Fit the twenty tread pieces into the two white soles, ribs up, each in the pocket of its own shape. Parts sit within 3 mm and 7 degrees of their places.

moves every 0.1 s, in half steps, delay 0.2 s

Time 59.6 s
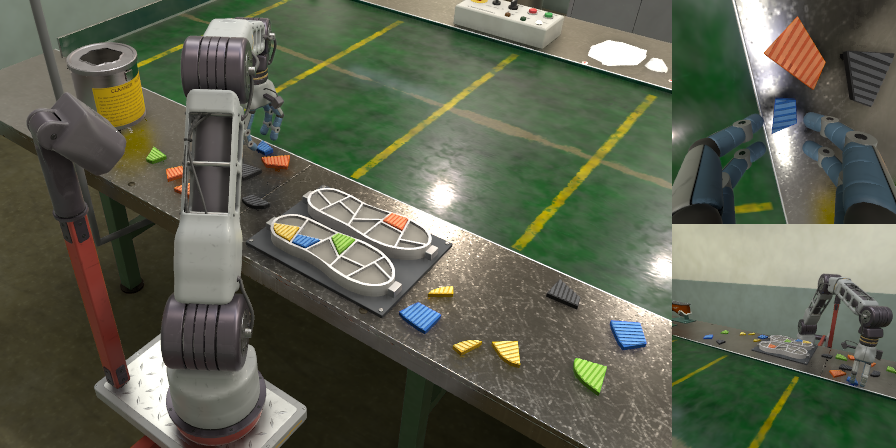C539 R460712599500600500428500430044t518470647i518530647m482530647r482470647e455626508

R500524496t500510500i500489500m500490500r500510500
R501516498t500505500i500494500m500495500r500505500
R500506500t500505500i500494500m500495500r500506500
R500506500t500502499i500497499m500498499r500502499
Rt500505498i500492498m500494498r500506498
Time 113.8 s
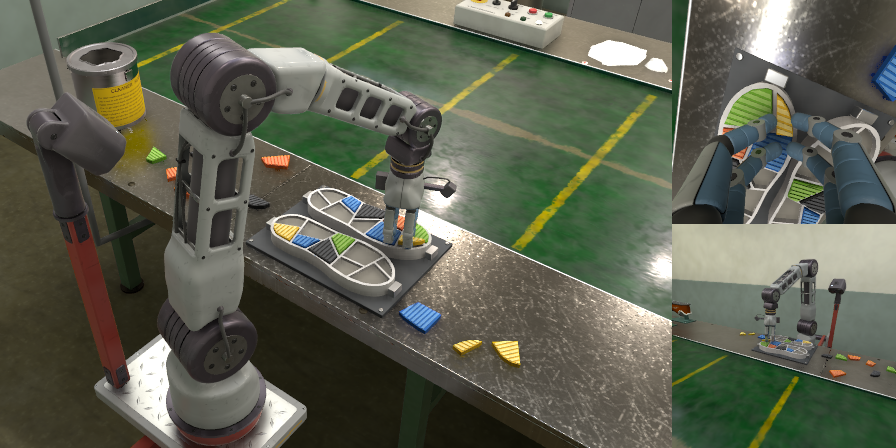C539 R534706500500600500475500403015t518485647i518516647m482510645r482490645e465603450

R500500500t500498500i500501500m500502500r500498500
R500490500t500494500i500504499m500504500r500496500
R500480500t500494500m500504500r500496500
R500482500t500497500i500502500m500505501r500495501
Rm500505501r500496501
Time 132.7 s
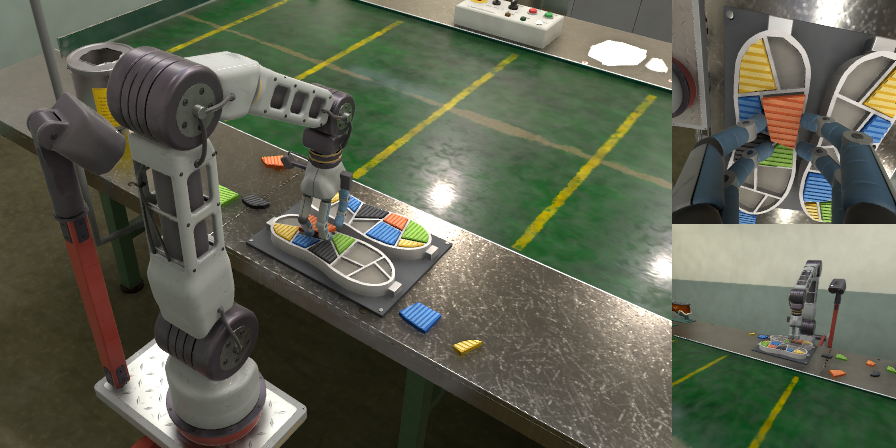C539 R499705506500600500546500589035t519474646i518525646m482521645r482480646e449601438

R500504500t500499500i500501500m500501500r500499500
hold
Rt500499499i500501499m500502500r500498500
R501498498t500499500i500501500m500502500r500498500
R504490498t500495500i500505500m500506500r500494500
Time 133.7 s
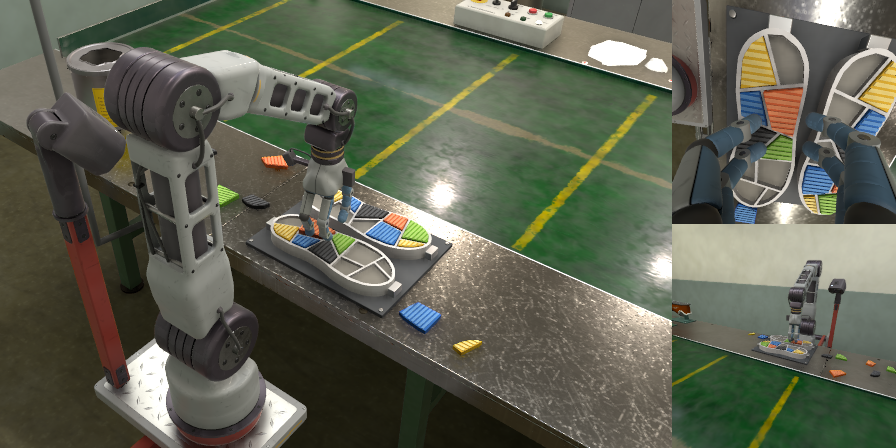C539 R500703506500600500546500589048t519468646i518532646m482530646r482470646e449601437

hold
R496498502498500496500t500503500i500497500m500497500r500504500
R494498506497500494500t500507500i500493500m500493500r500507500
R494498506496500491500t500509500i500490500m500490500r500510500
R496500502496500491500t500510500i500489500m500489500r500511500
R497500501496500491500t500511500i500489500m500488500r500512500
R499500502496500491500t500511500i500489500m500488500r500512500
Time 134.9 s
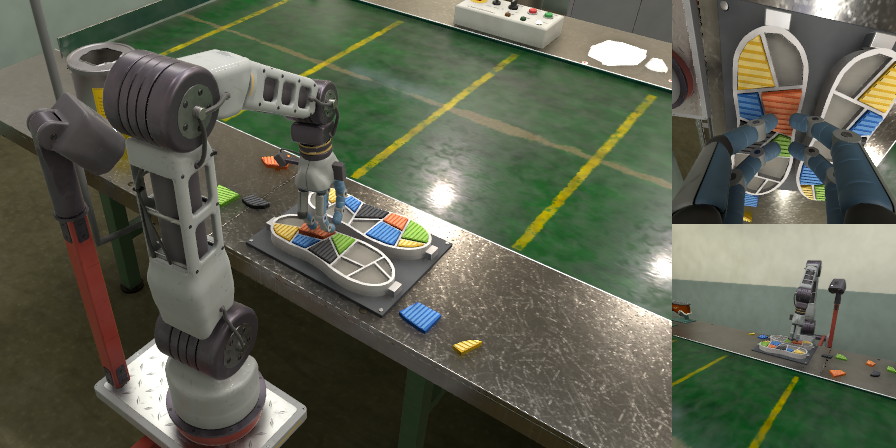C539 R499703507512599494546500589000t519492643i518506642m482506643r482494643e449601436

R500504500t500511495i500484493m500483492r500517492
R500512500t500501500i500499500m500499500r500501500
R500520500t500507498i500491496m500490496r500510496
R500528500t500496502i500505503m500505502r500495502
R500530500i500506503
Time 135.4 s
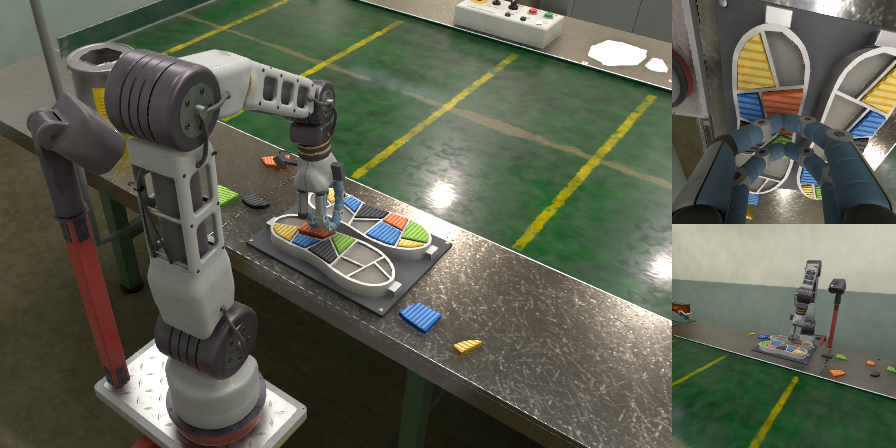C539 R499704507512599493546500589000t519492645i518506644m482507645r482494645e449601437

R500526500t500495503
Rt500494504i500506503m500502501
Rt500497502i500501501m500496498r500504498
Rt500502500i500494498m500489495r500512495
Rt500506498i500487495m500483492r500517492
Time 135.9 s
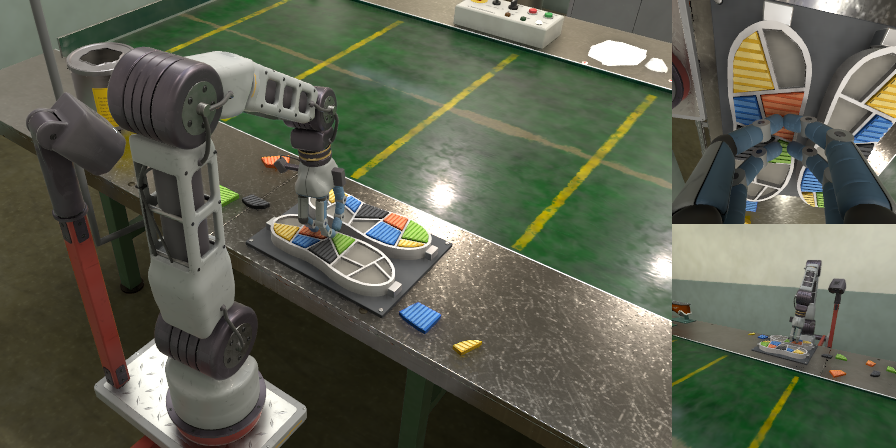C539 R499706507511599494546500589000t518493644i518506644m482511646r482490646e450601438

R502512497t500504499i500490496m500489495r500511495
R510490492t500495501i500502500m500501499r500499499
R523478477499496497500t500486503i500515503m500514502r500486502
R542476457500488500500t500484503i500519503m500518502r500482502
R562484439499480502500
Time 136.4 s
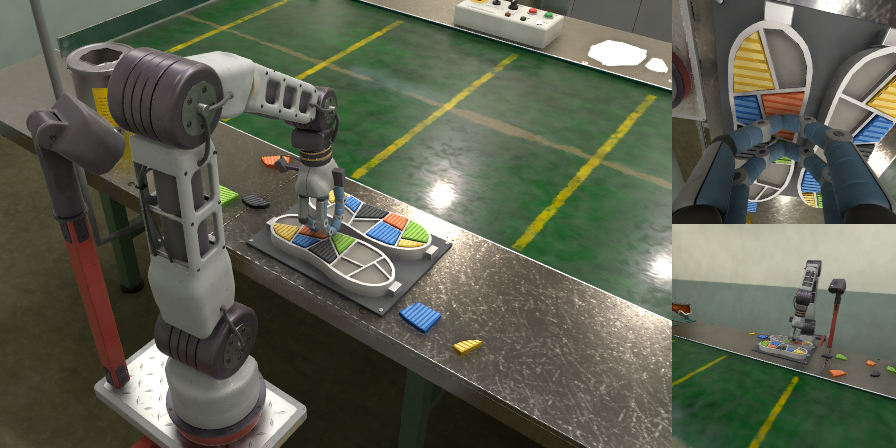C539 R500705506511599494546500589000t518490644i518506643m482507644r482493644e449601436

R577490425498474503500m500508501
R586494414499470506500
R591496410499468506500
R593498409500466504500
R593500409500466504500
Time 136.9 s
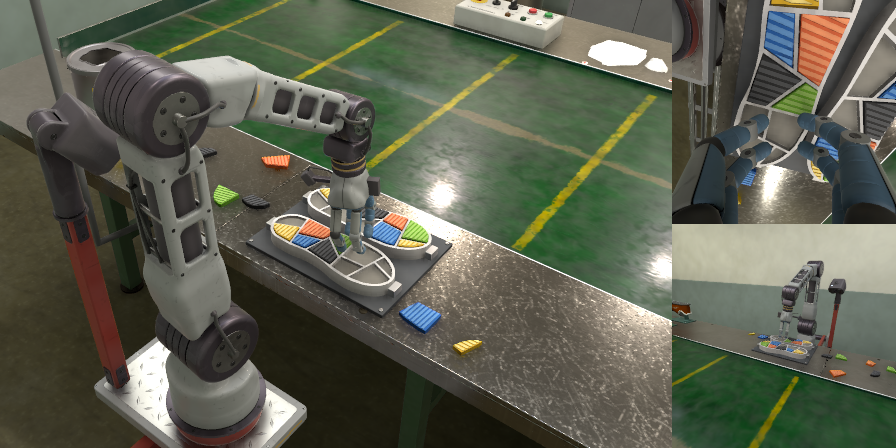C539 R517702488508600496527502596031t518476647i518523646m482524646r482476646e446601436

R592502408498466503500
R593502409498466503500
R592504408500466504500
R593508409500466504500
R589512413500466504500
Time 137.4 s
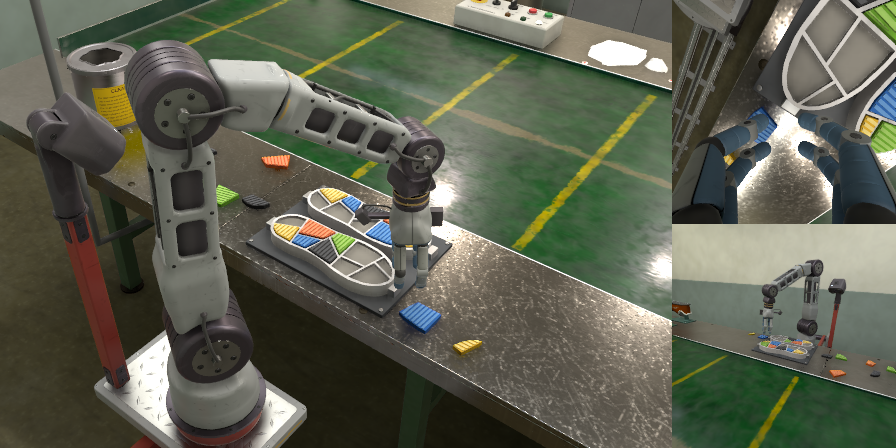C539 R540702465505600498497502600032t518476647i518524646m482524646r482476646e456601441

R582516421500466504500
R567524433500470504500
R550532451501476503500
R531536472500482500500
R513532487500488500500
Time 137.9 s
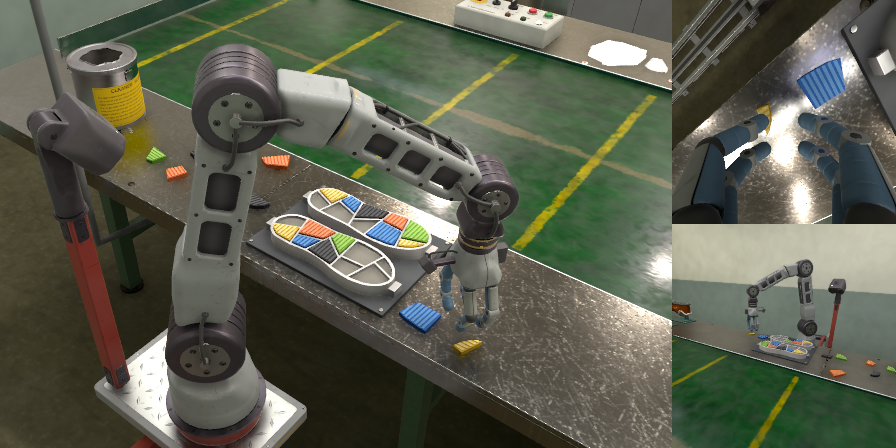C539 R558705447501600500472500596032t518476647i518524646m482524646r482476646e472603441

R502524497
R500512500
hold
hold
hold
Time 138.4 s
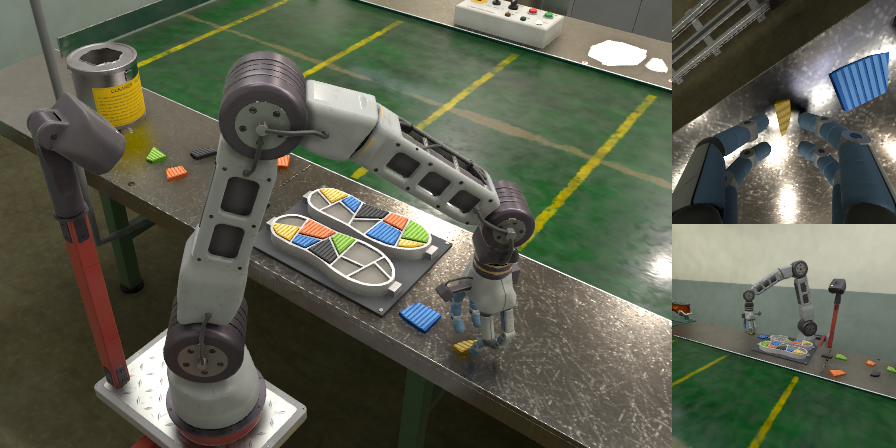C539 R562712443500600500463500593032t518476647i518524646m482524646r482476646e479605441

hold
R500510500t500504500i500497500m500497500r500503500
R500522500t500507500i500494500m500493500r500506500
R500524500t500510500i500491500m500490500r500509500
R500516500t500505500i500490500m500490500r500510500
Rt500505500i500496500m500495500r500504500
Rt500501500i500501500m500496500r500504500
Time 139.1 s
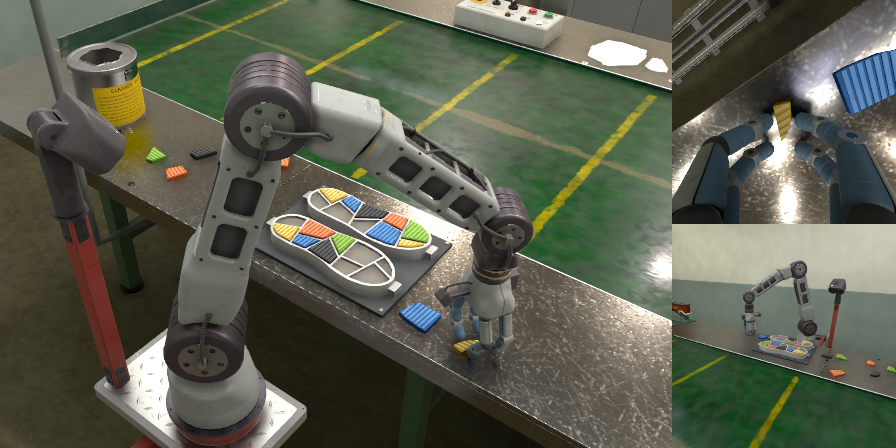C539 R562715443500600500463500593020t518483647i518519646m482518647r482481646e481605441

Rt500504499i500496499m500497499r500503499
Rt500506497i500491497m500494497r500506497
Rt500505498
Rt500505498m500496498
Rm500498500r500502500
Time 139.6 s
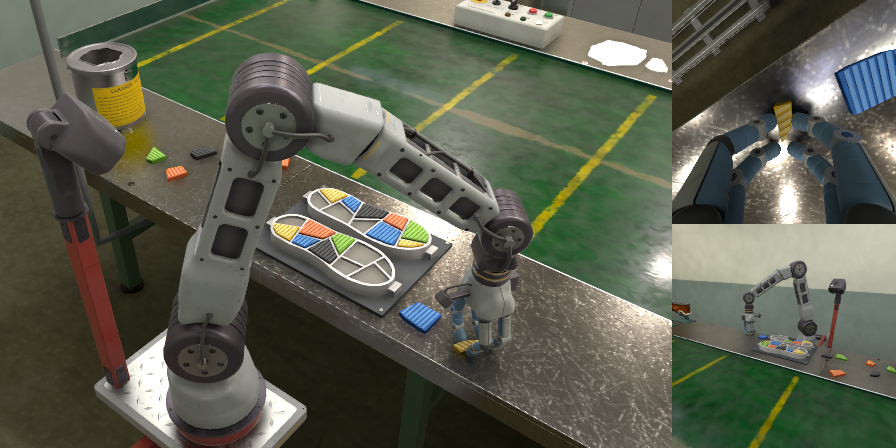C539 R562716443500600500463500593013t518486646i518515646m482510645r482489645e481606441

R500492500500502500500
R499478502500504500500r500501501
R493458508500516500500t500504499i500494498m500501500r500499500
R483442518500534500500r500499500
R463440539500558500500
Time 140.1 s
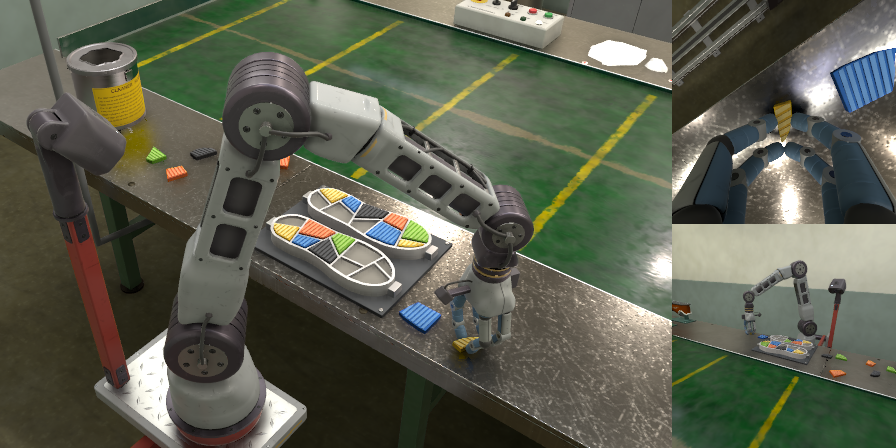C539 R562712443500600500468500595013t518486646i518515646m482507644r482492645e479605441

R438452566500580500500
R420470585500594500500
R413484592500598500500
R415494589500598500500
R421500583502598501500
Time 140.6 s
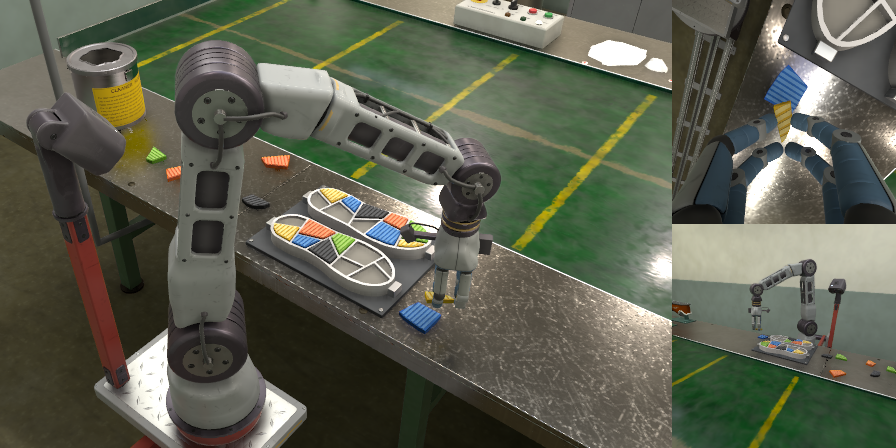C539 R546701460501600500534500594013t518486647i518515646m482508644r482491644e461602442

R428506574502594501500t500505498i500493498m500499500r500501500
R440512562502580501500
R455518548502560501500
R475522527502538501500
R488520512502520501500i500494498m500501500r500499500
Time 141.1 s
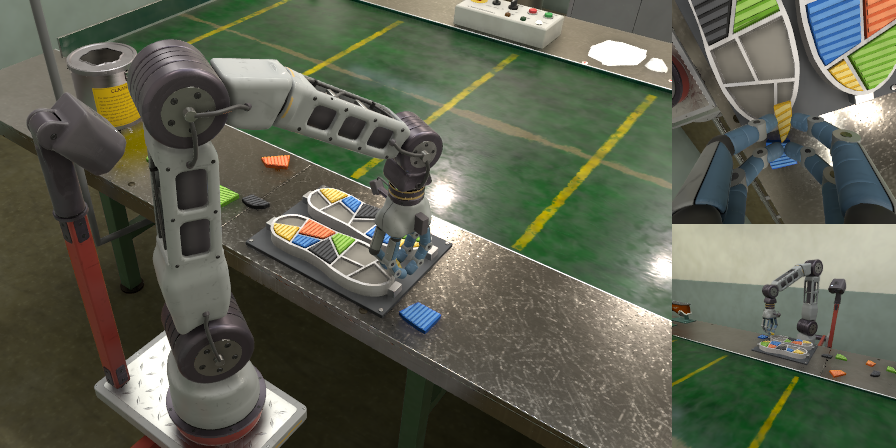C539 R531702476501600500586500551013t518486647i518515646m482507644r482492644e453601441

R496512502502508501500t500504498
hold
Rt500504499
hold
hold
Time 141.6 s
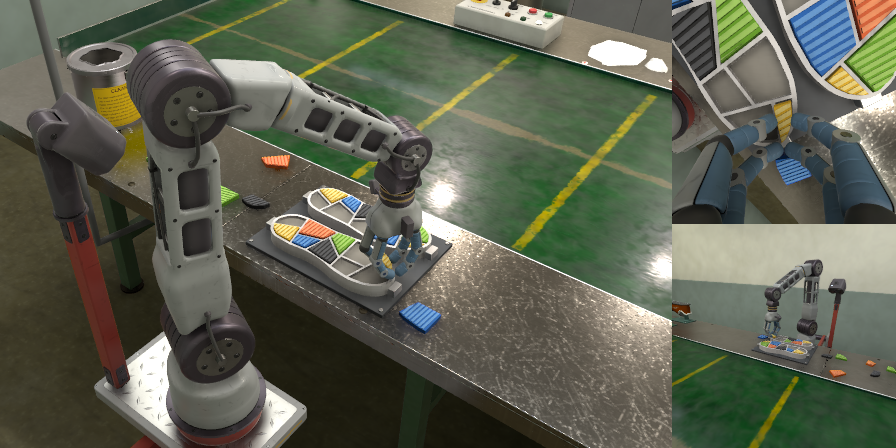C539 R528706479500600500592500539013t518486646i518515646m482508644r482491645e453601441

hold
R502506501500502500500t500502499i500497499
R502510501t500501500i500499500
Rt500499500i500501500
R500502500m500501500r500499500
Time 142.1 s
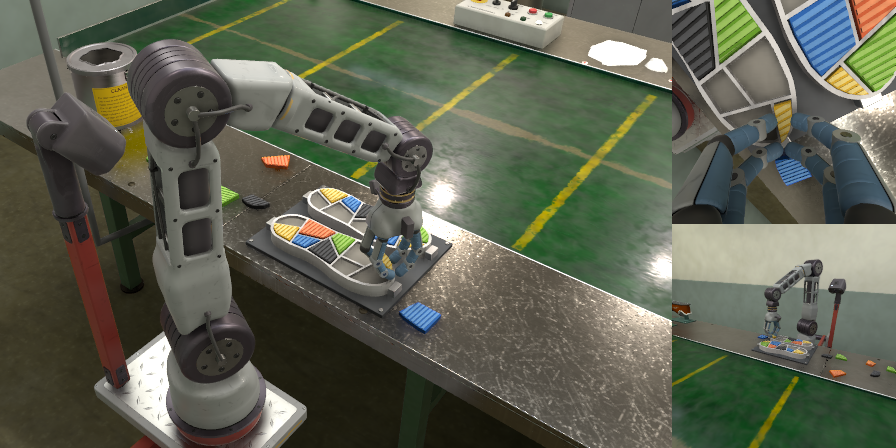C539 R529706479500600500592500538014t518486647i518515647m482508644r482491645e453601441

Rt500499500i500501500m500502500r500498500
R500498500t500499500i500502500m500502500r500498500
R502486497t500496499i500505500m500505500r500495500
R503474495t500494499i500508500m500509501r500491501
R503478495i500505500m500509502r500491502
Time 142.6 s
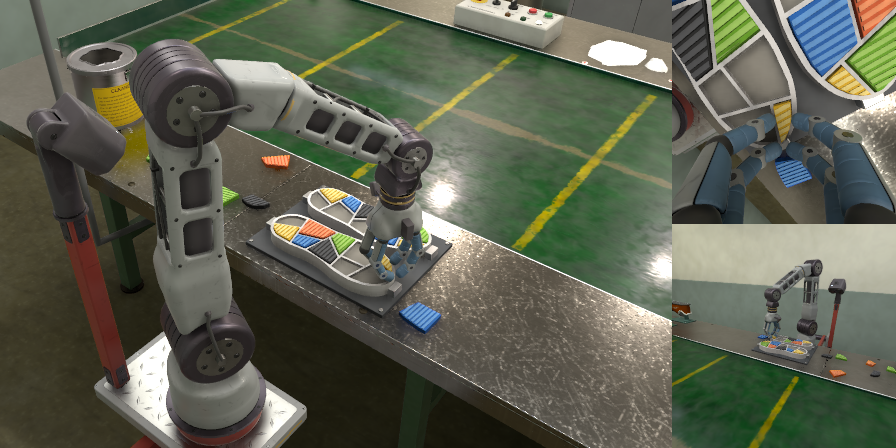C539 R528707479500600501592500538017t518483647i518517646m482510644r482489645e453601441

Rt500498500i500502500m500507502
Rm500505501r500496501
hold
hold
R493498500494534503500t500503500i500497500m500496500r500503500
R486496504488568505500t500506500i500493500m500492500r500507500
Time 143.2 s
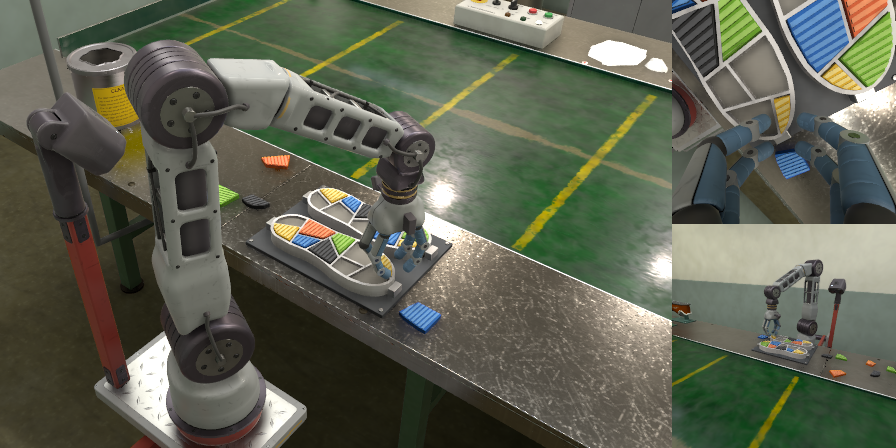C539 R529703478500600501592500538028t518478646i518522646m482521646r482479646e452601440

R484498504486586504500t500509500i500490500m500490500r500510500
R486500504488586505500t500504500i500495500m500495500r500505500
R489500503489588503500t500504500i500495500m500496500r500504500
R490500506488588500500t500503499i500495498m500495498r500505498
R489500507489588498500t500511496i500483493m500484493r500517493
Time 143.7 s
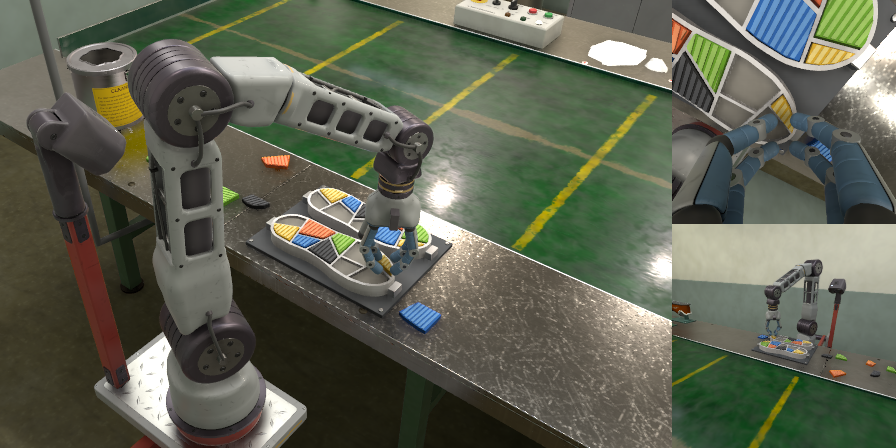C539 R526703478494600493598504480012t518486646i518514647m482513646r482487647e454601442

R491502507491582499500t500501500i500499500m500500501r500501500
R494502503494552499500t500505499i500493498m500493498r500507498
R497504501498522499500t500497502i500505503m500504502r500495502
R499512502500504500500
R500520500
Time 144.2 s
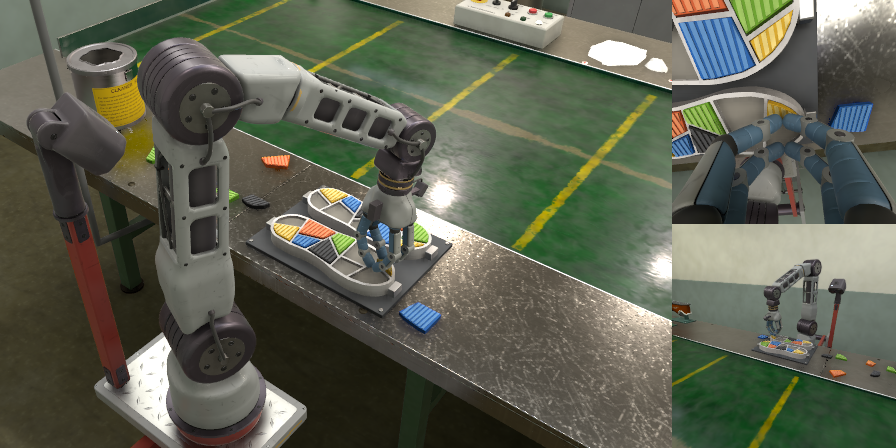C539 R524703479490599491569500427000t518492645i518507644m482507645r482493645e456601443

R500528500r500498501
R500528500
R500530500i500503501
hold
Rt501500501i500499501m500496499r500504499
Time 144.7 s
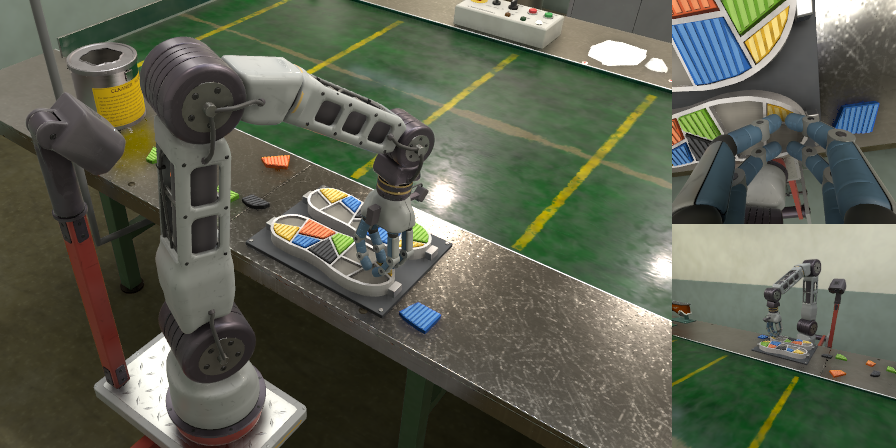C539 R524706480490599492567500426003t518490645i518509645m482510646r482489647e457601443

Rt501504499i500492498m500490496r500510496
Rt501508497i500486495m500484493r500516493
R501516498t501505498i500490496m500491495r500509495
R503494495495504501500t501489503i500510502m500509501r500492500
R510480487496516500500t501473504i500529504m500528503r500473502
